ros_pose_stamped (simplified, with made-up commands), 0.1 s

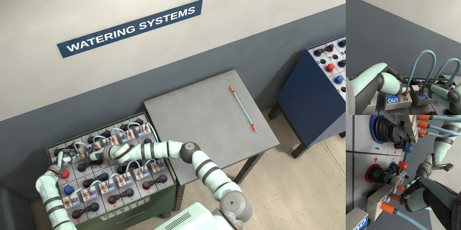R 681 66 925, 86 -1 -52, 3 100 3, 0, tips 8 42 100, 12 56 107, 5 38 53. L 697 129 926, -12 -88 -47, -99 13 0, 0, tips 12 -35 105, 14 -50 107, 5 -38 53. Base. Camera 32 114 2394, 34 -28 -90, -60 -80 2
right_pose: {position: {x: 0.6805, y: 0.0656, z: 0.9251}, orientation: {x: 0.017, y: 0.871, z: 0.005, w: 0.492}}
right_gripper: {position: 0.0000}
right_thumb: {thumb_x: 0.0082, thumb_y: 0.0420, thumb_z: 0.1003}
right_index: {index_x: 0.0120, index_y: 0.0561, index_z: 0.1072}
right_middle: {middle_x: 0.0054, middle_y: 0.0379, middle_z: 0.0527}
left_pose: {position: {x: 0.6967, y: 0.1290, z: 0.9261}, orientation: {x: 0.563, y: -0.645, z: 0.341, w: 0.388}}
left_gripper: {position: 0.0000}
left_thumb: {thumb_x: 0.0117, thumb_y: -0.0351, thumb_z: 0.1045}
left_index: {index_x: 0.0137, index_y: -0.0503, index_z: 0.1070}
left_middle: {middle_x: 0.0054, middle_y: -0.0376, middle_z: 0.0530}
base: {forward: 0.0000, left: 0.0000, turn_left: 0.000}

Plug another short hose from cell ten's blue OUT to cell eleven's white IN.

right_pose: {position: {x: 0.6848, y: 0.0592, z: 0.9103}, orientation: {x: 0.016, y: 0.874, z: -0.008, w: 0.485}}
right_thumb: {thumb_x: 0.0193, thumb_y: 0.0735, thumb_z: 0.0756}
right_index: {index_x: 0.0254, index_y: 0.0025, index_z: 0.0690}
right_middle: {middle_x: 0.0053, middle_y: 0.0379, middle_z: 0.0521}
left_pose: {position: {x: 0.6981, y: 0.1294, z: 0.9189}, orientation: {x: 0.566, y: -0.645, z: 0.335, w: 0.389}}
left_thumb: {thumb_x: 0.0206, thumb_y: -0.0786, thumb_z: 0.0713}
left_index: {index_x: 0.0258, index_y: -0.0008, index_z: 0.0677}
left_middle: {middle_x: 0.0054, middle_y: -0.0375, middle_z: 0.0530}
base: {forward: 0.0000, left: 0.0001, turn_left: 0.000}
